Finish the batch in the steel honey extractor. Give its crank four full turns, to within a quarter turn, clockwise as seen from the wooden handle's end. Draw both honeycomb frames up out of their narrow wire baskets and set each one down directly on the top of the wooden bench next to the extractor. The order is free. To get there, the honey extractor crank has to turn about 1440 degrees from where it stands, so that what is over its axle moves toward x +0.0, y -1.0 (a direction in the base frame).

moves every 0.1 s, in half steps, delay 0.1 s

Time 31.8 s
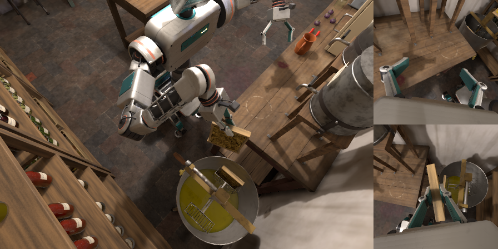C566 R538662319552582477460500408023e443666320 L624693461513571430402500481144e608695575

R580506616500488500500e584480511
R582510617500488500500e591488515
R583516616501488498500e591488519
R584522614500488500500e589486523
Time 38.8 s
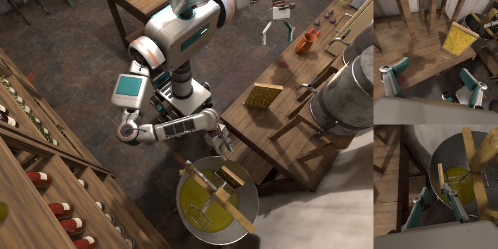C566 R546734309544582464437500422047e434687321 L624693461513570430402500481144e608696575

R525602446
R521580459498506499500
R513552473
R509528487
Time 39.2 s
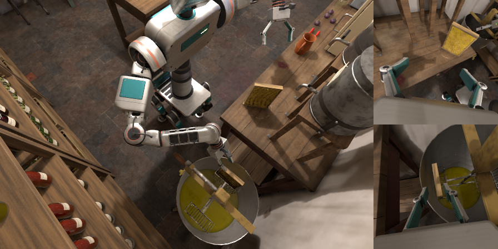C566 R550751300543582462434500425047e438696322 L624693461513570430402500481144e608696575

hold
hold
hold
R508512493
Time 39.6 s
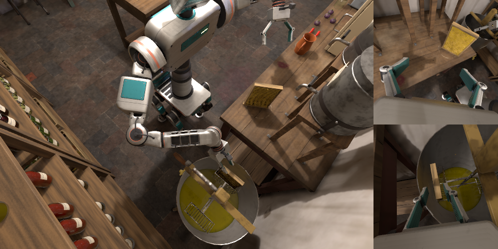C566 R551755298543582461433500426047e439698323 L624693461513570430402500481144e608696575

R516530486
R526554475
R536570469
R538574465
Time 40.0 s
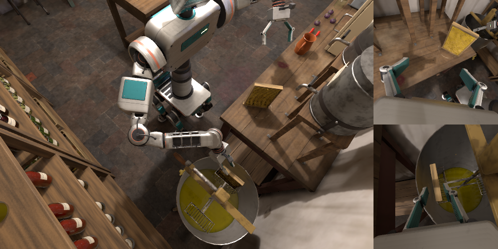C566 R553759296542582462433500426047e441700323 L624693461513570430402500481144e608696575

R537570467
R530558472
R523546480
R515528488
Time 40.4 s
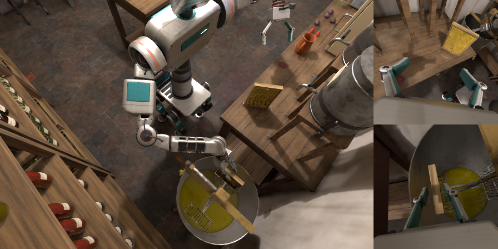C566 R559771290542582462433500426047e448706325 L624693461513570430402500481144e608696575

R507514495
hold
R500502500500500500460
R500500500500500500460
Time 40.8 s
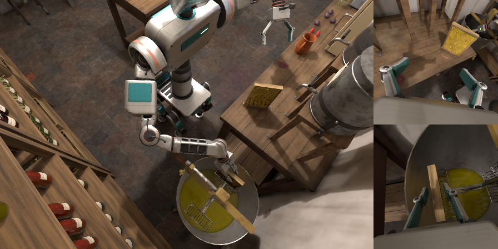C566 R561774289543582461433500426047e451708326 L624693461513570430402500481144e608696575

R500500500500500500460
R500500500500500500466
hold
hold
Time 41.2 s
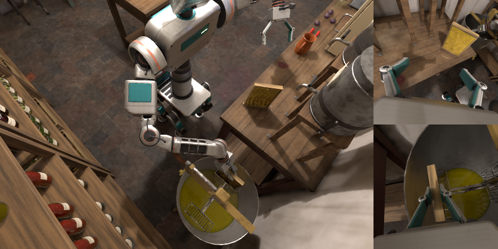C566 R561774289542582461433500426023e451708326 L624693461513570430402500481144e608696575

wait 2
R502482501
R502458501
R502420501
R503384499
R500366500e492432480
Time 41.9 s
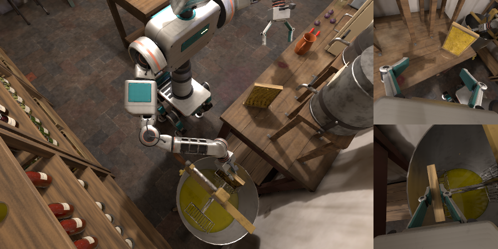C566 R561770289542582462433499426023e450706325 L624693461513570430402500481144e608696575

R500358500e492426480
R498350499
R497348501
R499346502
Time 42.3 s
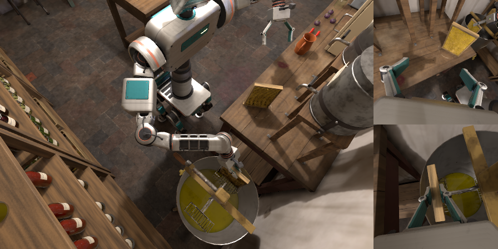C566 R561748289542582462433500426023e450694322 L624693461513570430402500481144e608696575

R501350503501498498500
R503350508499496497500
R505352516499492497500
R508356529498490499500
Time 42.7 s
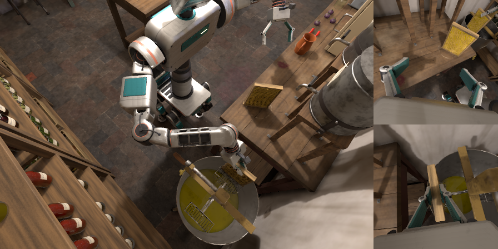C566 R561723289543582463434500425023e450682320 L624693461513570430402500481144e609696575

R511362541498486499500
R518380567500482500500
R525404593501478498500
R533438617499476497500
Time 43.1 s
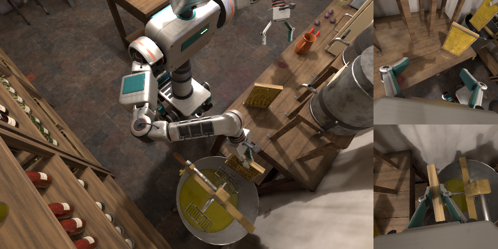C566 R563701295545582465439500420023e453671321 L624693461513570430402500481144e608696575

R537468631498474499500
R538488638498472499500
R539496641500472500500
R538498642500472500500
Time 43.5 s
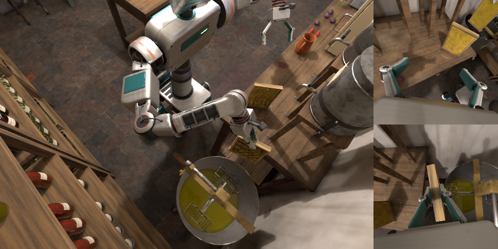C566 R569693316550582472451500413023e457667321 L624693461513570430402500481144e609696575

R538498642500472500500
R538498642500472500500
R537498640501474498500
R537504635501476498500
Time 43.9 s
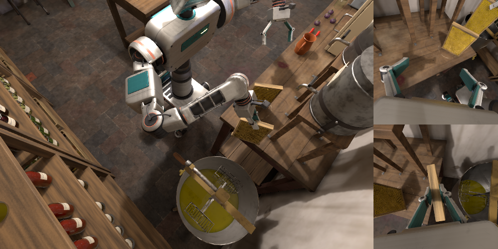C566 R576693339554582480466499406023e466667323 L624693461513570430402500481144e609696575

R535512630500478500500
R532522619500480500500
R527530606500484500500
R519532581
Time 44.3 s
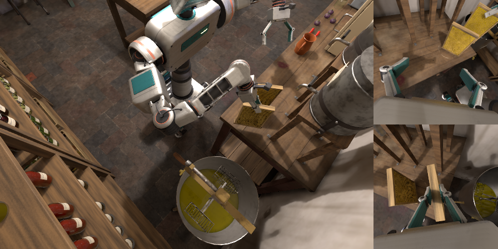C566 R582695361556582487478500402023e476667327 L624693461513570430402500481144e609696575

R514530561502494501500
R509518536
R504508518500498500500
hold
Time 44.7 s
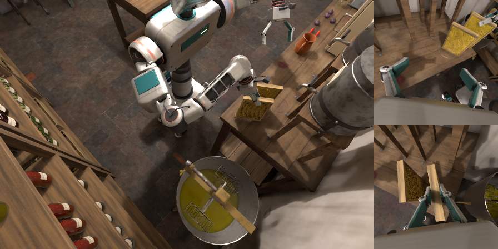C566 R585701372556582490483500401023e483669330 L624693461513570430402500481144e609696575

hold
hold
R498504499502500501500
R498512499501500503500
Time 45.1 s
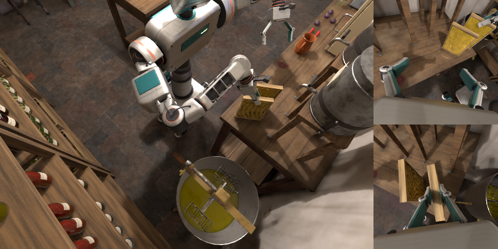C566 R585701373556582490483500401023e483669330 L624693461513570430402500481144e608696575

R498520499500500504500
R497524501500500504500
R499522502
R497518501
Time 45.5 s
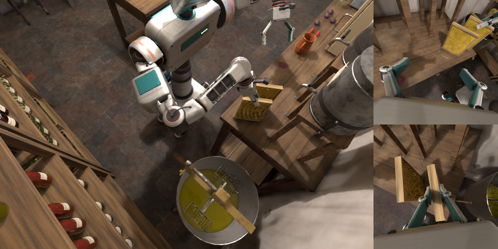C566 R585705373554583491483500401023e484670330 L624693461513570430402500481144e609696575

R498510499
hold
hold
hold
R500506500499500502535
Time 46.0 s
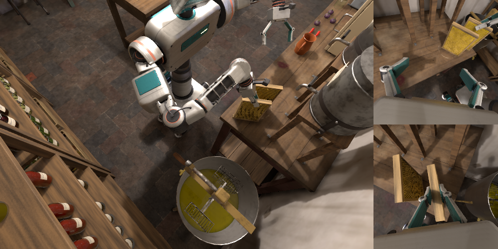C566 R585706373554583491483500401023e484671330 L624693461513570430402500481144e608696575

hold
hold
hold
hold
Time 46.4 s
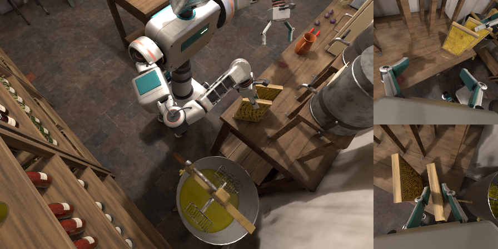C566 R585707373554584491483500401051e484671330 L624693461513570430402500481144e608696575

hold
R495492502
R487482503
R476462504
R463442506
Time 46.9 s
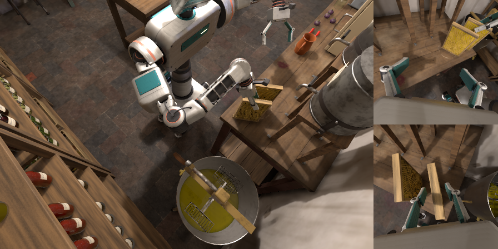C566 R584706373554584491483500401058e484671330 L624693461513570430402500481144e609696575

R449424508
R439412510
R434410511
R431416512
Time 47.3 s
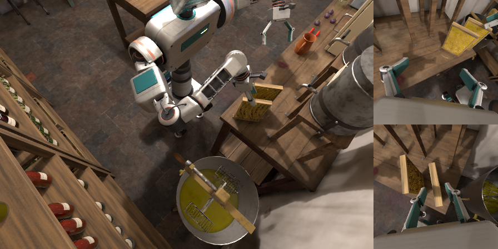C566 R577695374554584491483500401058e479664328 L624693461513570430402500481144e608696575

R441430511
R453448508
R469466504
hold
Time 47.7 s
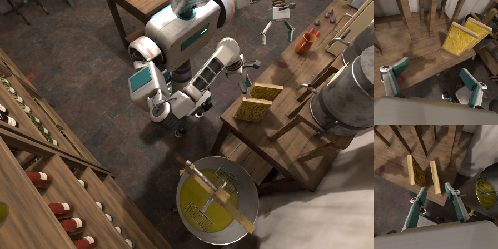C566 R567683376554583491483500401058e473656328 L624693461513570430402500481144e608696575

R493492501
hold
hold
hold
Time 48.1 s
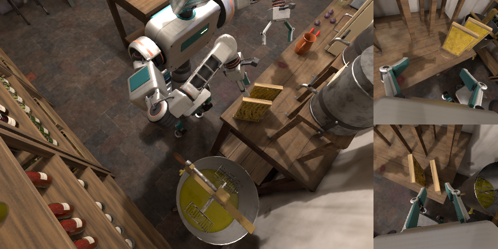C566 R565680376554584491483500401058e472654328 L624693461513570430402500481144e609696575

hold
hold
hold
hold
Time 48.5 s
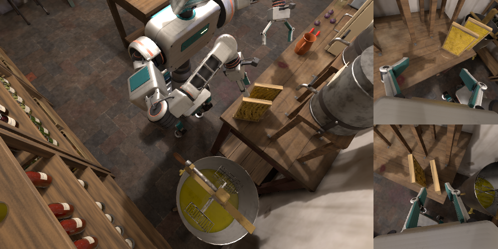C566 R565680376554584491483500401058e472654328 L624693461513570430402500481144e609696575

hold
hold
hold
hold
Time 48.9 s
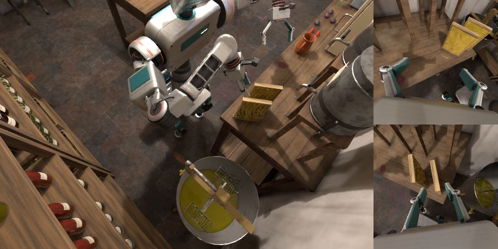C566 R565680376554584491483500401058e472654328 L624693461513570430402500481144e609696575

done
